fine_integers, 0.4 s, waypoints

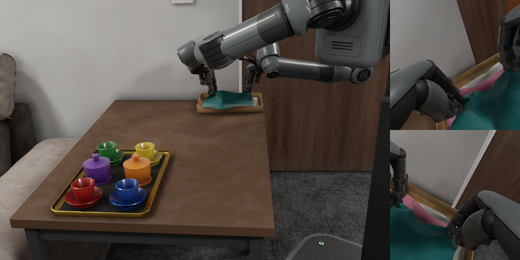R 493 -120 76, 26 9 -96, 56 -82 7, 0, tips 18 46 121, 24 55 124, 6 52 123, -14 43 57. L 604 -50 75, -20 -19 -96, -45 89 -8, 0, tips 16 -38 124, 24 -51 125, 6 -54 122, -14 -43 56. Base. Camera -338 1290 584, 57 -73 -38, -80 -60 -4
49275,-11986,7575,-29589,-9340,-4348,0,1791,4604,12096,2418,5465,12412,560,5177,12339,-1352,4257,5696,60431,-4981,7456,6522,-28236,2028,0,1554,-3776,12350,2382,-5107,12498,560,-5387,12230,-1355,-4267,5625,0,0,0

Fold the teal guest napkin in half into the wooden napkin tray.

50903,-15125,5242,-29428,-9263,-4268,0,1897,5909,11440,2337,4380,11957,560,4447,11901,-1336,4263,5742,62535,-7911,5127,6640,-28206,1670,0,1980,-6217,11323,2274,-3525,11786,560,-4842,11903,-1338,-4227,5627,-1,1,-2
